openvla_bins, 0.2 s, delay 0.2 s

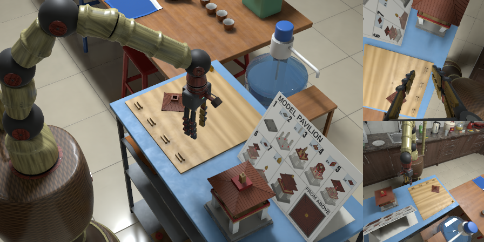R 50 18 1744, 1 68 73, -63 57 -52, 50. Camera 1507, -1 -68 -73

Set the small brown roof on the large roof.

115 107 157 127 116 114 97
